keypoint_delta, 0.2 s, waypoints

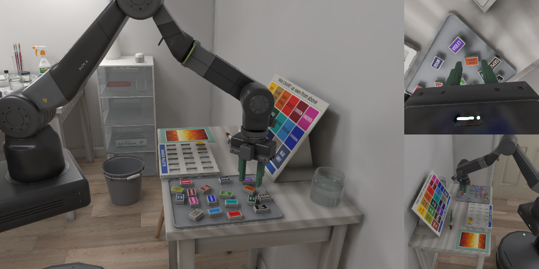R 140 447 757, 1 100 0, 82 -1 -57, 39. Base. Camera 1292, 1 39 92, 100 -2 0

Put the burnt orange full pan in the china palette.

R500501500 B500500500
